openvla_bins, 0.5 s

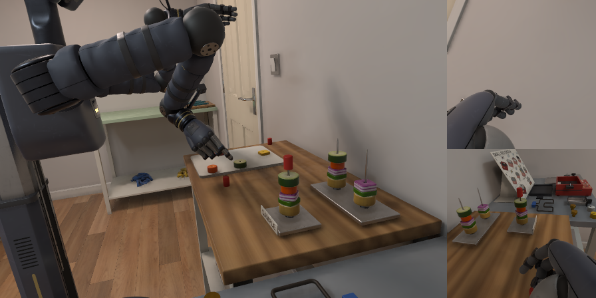R 9 12 819, 71 65 28, 16 23 -96, 31, tips 15 15 124, 15 79 126, 6 43 74, -10 40 66, -22 39 59. L 5 -419 905, 88 33 -33, -47 60 -64, 96, tips 15 12 123, 21 -106 124, 4 -106 125, -13 -107 122, -28 -104 102. Camera 324, -9 -96 -28

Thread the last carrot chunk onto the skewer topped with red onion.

83 141 177 128 128 128 85 128 128 128 128 128 128 128 128 128 128 128 128 128 128 128 128 128 128 128 128 128 255 128 128 128 128 128 128 128 128 128 128 128 128 128 128 128
